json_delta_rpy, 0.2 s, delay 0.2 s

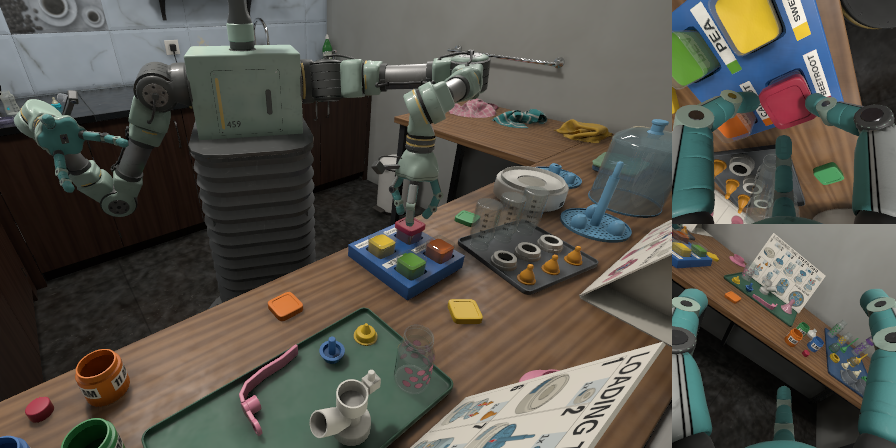R 261 -349 245, 80 60 -7, 60 -80 6, 142, tips 0 -82 147, 71 41 147, -71 41 147. L 417 333 98, 8 -3 -100, -87 -48 -6, 50, tips 0 31 146, 30 -17 146, -29 -17 146. Base. Camera 1102 -11 528, -83 20 -52, 23 97 1

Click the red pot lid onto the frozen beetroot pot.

{"right": {"position": {"x": -0.1, "y": 0.3, "z": 0.1}}, "left": {"position": {"x": 0.8, "y": -0.2, "z": -2.7}, "rotation": {"roll": -3.0, "pitch": -4.8, "yaw": 3.2}, "grip": 0.21, "thumb": {"thumb_x": 0.0, "thumb_y": -2.5, "thumb_z": 0.2}, "index": {"index_x": -0.2, "index_y": 0.6, "index_z": 0.1}, "middle": {"middle_x": 0.2, "middle_y": -0.4, "middle_z": 0.2}}}
